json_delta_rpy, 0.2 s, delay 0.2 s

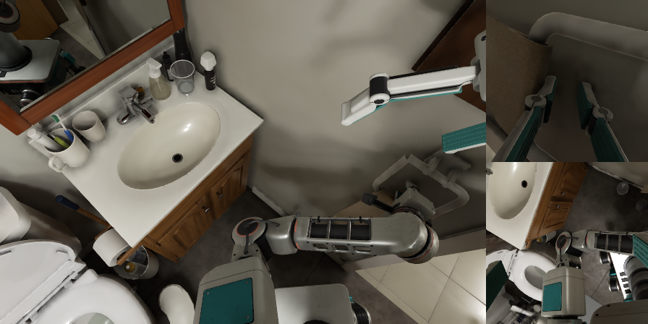R 406 83 1396, 23 24 -94, -13 -95 -28, 144. L 459 -200 985, 56 -56 -61, 44 -43 79, 28. Camera 239 298 1669, 44 -7 -90, -6 -100 4

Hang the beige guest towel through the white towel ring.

{"left": {"position": {"x": -16.3, "y": 21.4, "z": 19.4}, "rotation": {"roll": -4.9, "pitch": -4.4, "yaw": -0.8}}}
